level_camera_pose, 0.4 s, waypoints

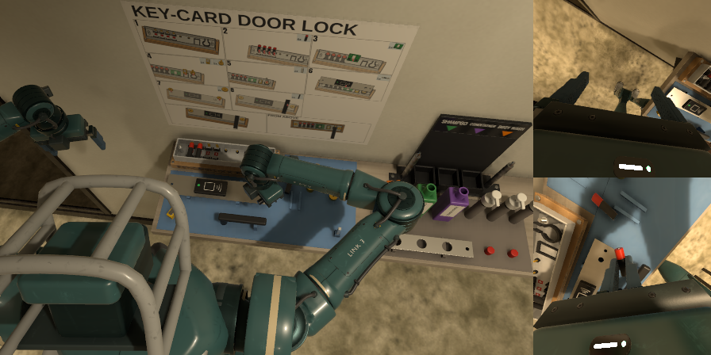R -3 959 416, 8 100 4, 59 -2 -80, 13. L -480 874 515, -1 100 9, 99 0 14, 110. Base. Camera 1034, 0 90 44, 100 0 0
R499740354508600504559498420013 L380718379499600509599500514110 B500500500

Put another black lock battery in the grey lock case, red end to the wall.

R473735378505600508591499459007
